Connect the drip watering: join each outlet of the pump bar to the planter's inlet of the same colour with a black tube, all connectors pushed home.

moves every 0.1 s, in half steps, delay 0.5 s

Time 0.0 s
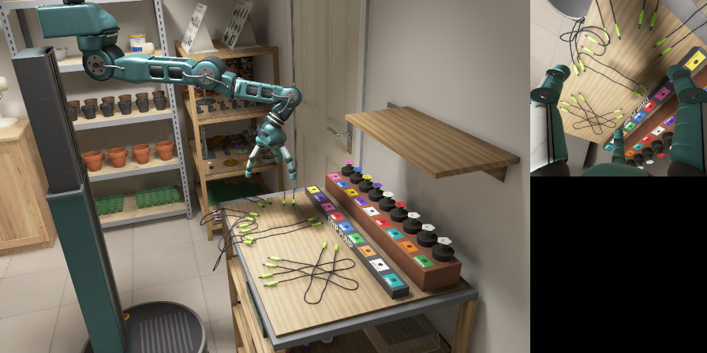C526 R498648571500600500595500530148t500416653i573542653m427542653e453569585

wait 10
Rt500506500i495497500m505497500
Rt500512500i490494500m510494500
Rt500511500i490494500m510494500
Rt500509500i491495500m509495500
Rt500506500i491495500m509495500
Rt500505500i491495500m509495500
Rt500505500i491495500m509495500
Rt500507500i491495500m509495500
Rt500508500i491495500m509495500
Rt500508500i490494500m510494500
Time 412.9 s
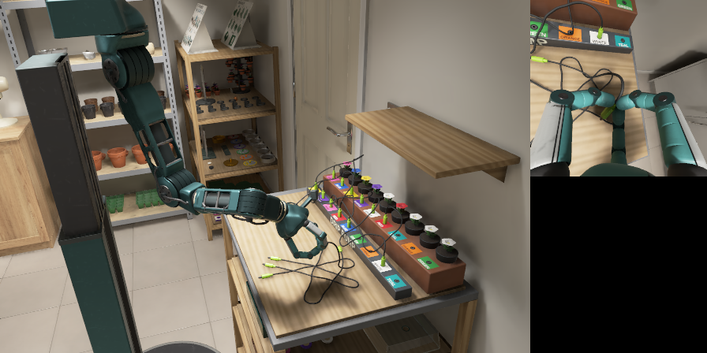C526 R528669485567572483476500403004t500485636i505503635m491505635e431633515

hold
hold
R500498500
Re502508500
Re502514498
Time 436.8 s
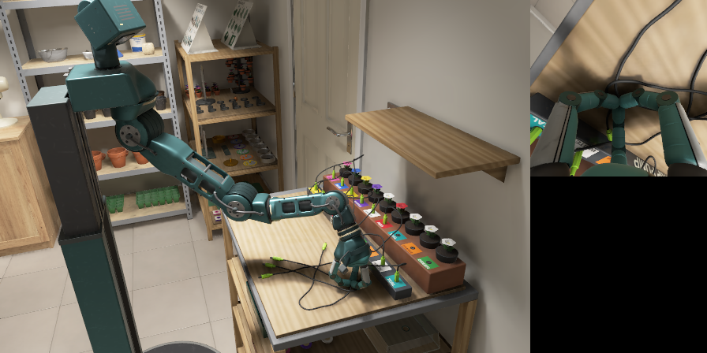C526 R547699484501600501446500584001t500492637i508505637m492505637e474646515

hold
hold
hold
R496500497
R493500496
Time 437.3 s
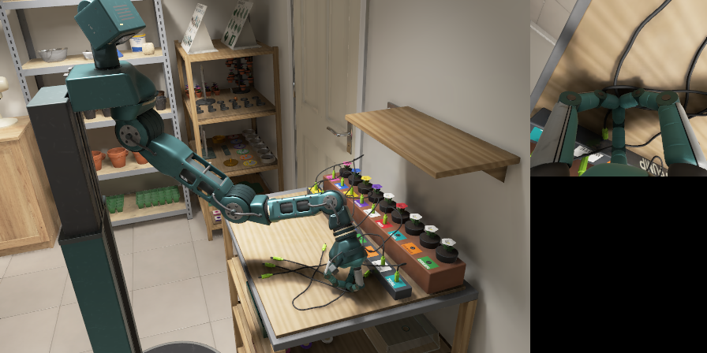C526 R544699482500600500455500589001t500492637i508505637m492505637e473648515

R487502493
R484504489
R484506489
R486506491
R491506494500500498500
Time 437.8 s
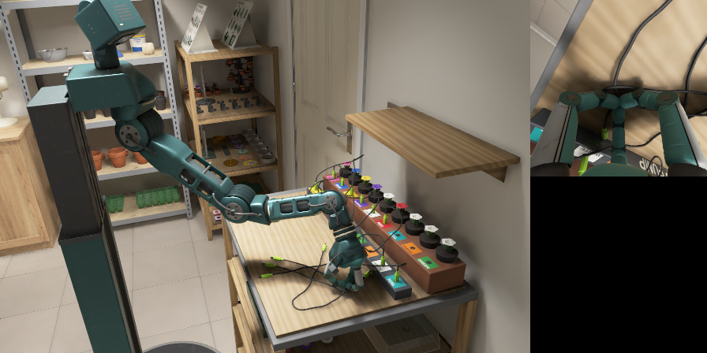C526 R544699482500600500455500589001t500492637i508505637m492505637e473648515

hold
R498502500
hold
R500500500
hold
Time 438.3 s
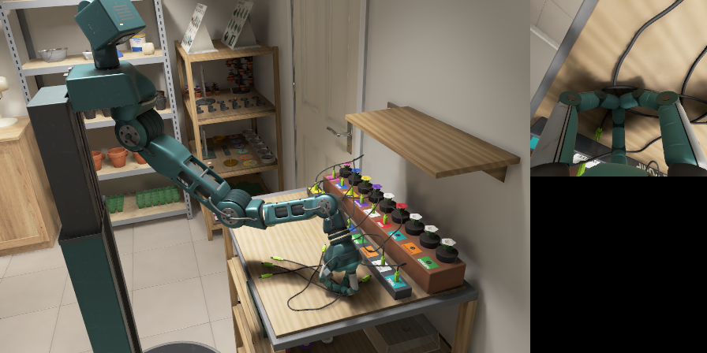C526 R540700480500600500455500589001t500492637i508505637m492505637e470651514

Rt500507495
Rt500502497i495497495m505497495
Rt500493499i504502498m497502498
Rt500487500i509505500m491505500
Rt500487500i510506500m489506500
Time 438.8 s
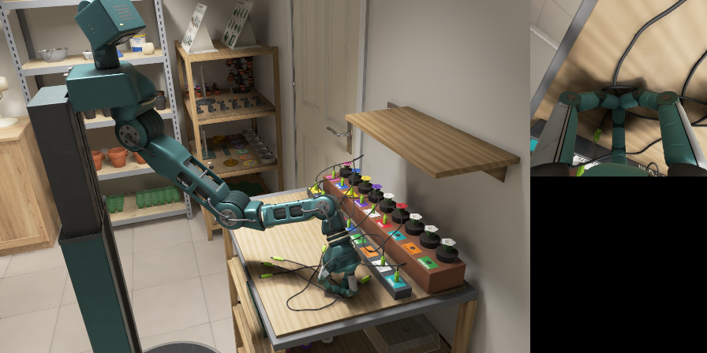C526 R540701479501600500455500589001t500492637i508505637m492505637e469652514

Ri508505501
Rt500497500i504502500m496502500
hold
hold
hold
hold
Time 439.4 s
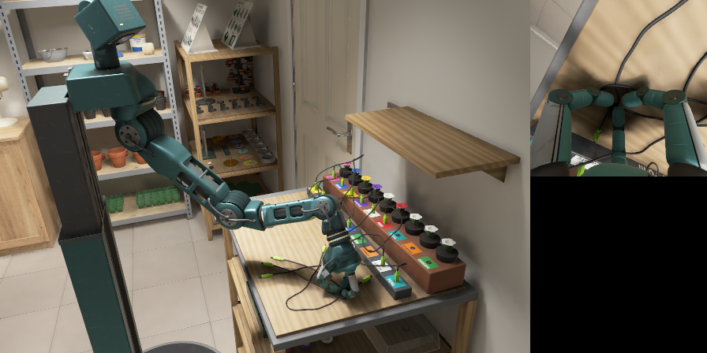C526 R540700479501600500455500589014t500483636i513508636m487507636e469652514

hold
hold
R500496500
R500492500
R504480503500496500500
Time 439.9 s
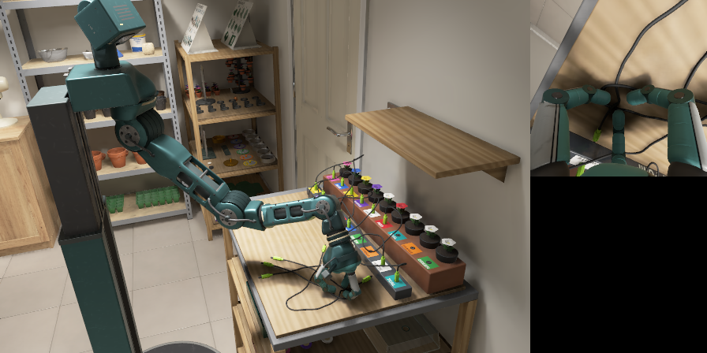C526 R540700479501600500455500589027t500478636i519511636m481511636e469652514

R509470508500492502500
R522460521500482502500
R540454535500470502500
R556458548500462502500
R562470555500462500500
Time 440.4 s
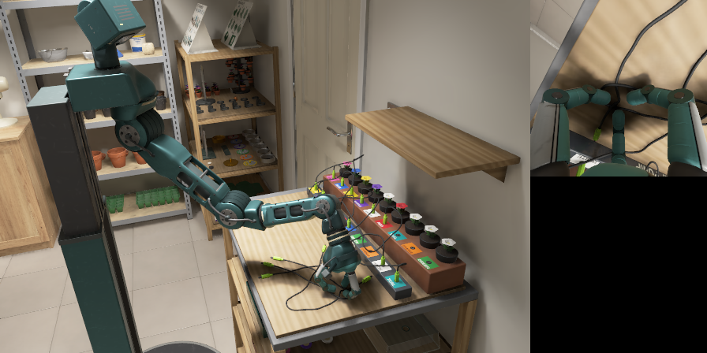C526 R540700479501600500455500589027t500478636i519511636m481511636e469652513

R552486545500472498500
R534496531501482496500
R515500515
hold
R500500500500500500500
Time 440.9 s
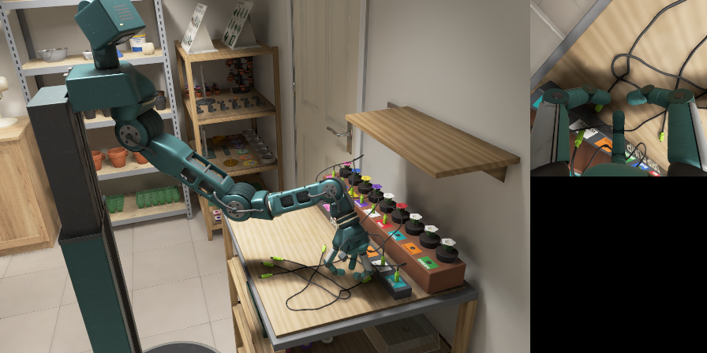C526 R548689487499600500437500578027t500478636i519511636m481511636e475645515

hold
hold
R501510496500504500500
R500520490500508500500
R497534483500512500500
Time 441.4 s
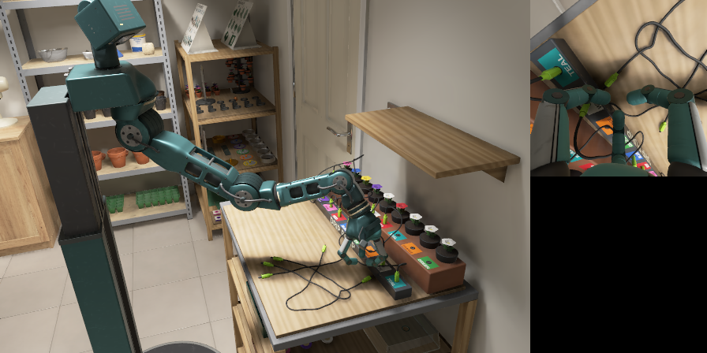C526 R556687494501600500426501567027t500478636i519511636m481511636e479640518

R498544479502516500500
R498546481500516500500
R497538485500512500500
R497530493500506500500
R498522498
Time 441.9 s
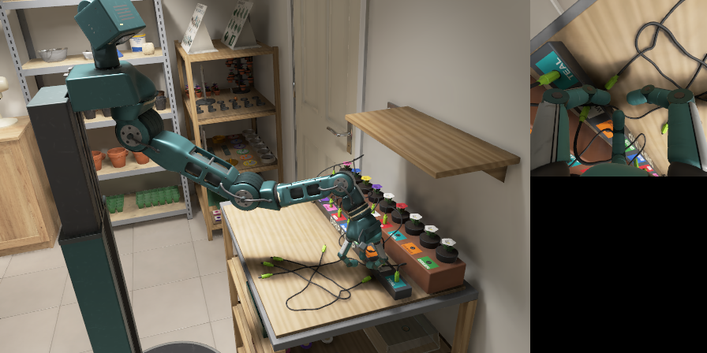C526 R556690493500600500428500569027t500478636i519511636m481511636e479640518

R500516500
R500510500
Rm500500501
Rt500500501i500500501
hold
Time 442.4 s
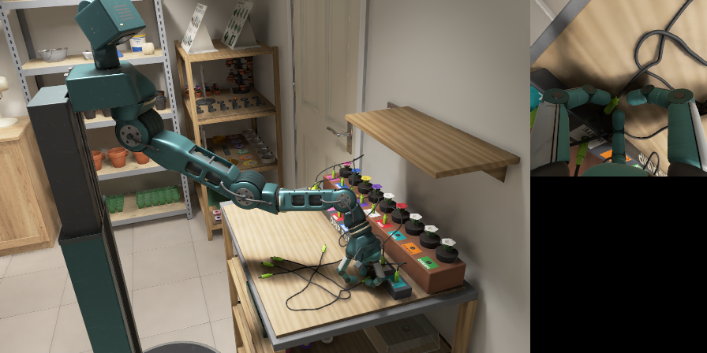C526 R556700489500600501436499577027t500478636i519511636m481511636e480638516

hold
Rt500505500i496498500m504498500
hold
Ri496498500m504497500
Rt500504500i496498500m504498500
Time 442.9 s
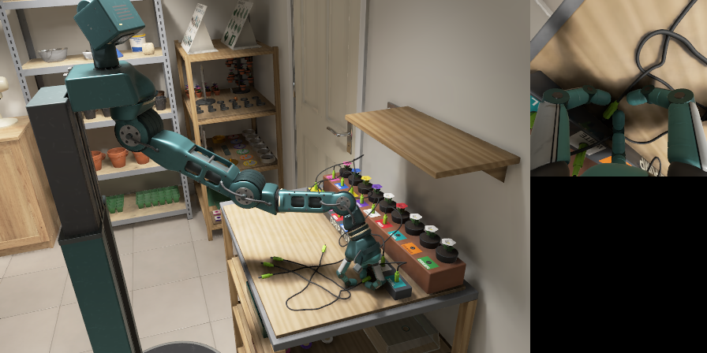C526 R556702489500600500436500577026t500479636i519511636m482511636e480637516

Ri496498500m504498500
Rt500501500i496498500m502499500
Rt500498500i496498500m499500500
Ri496498500
Ri496498500
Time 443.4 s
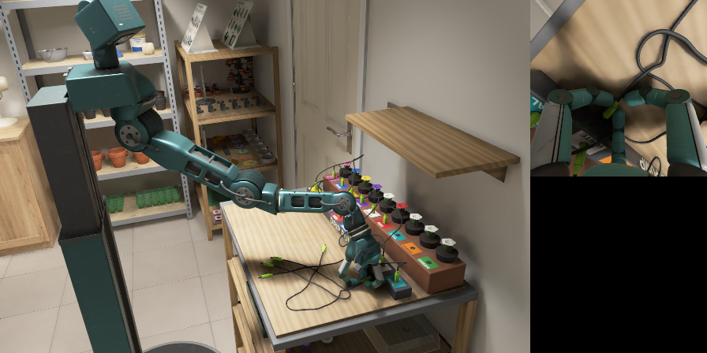C526 R556702489500600500436500577019t500483636i516509636m484509636e480637516

Ri496498500
Ri496498500
Ri496498500
Ri496498500
Ri496498500
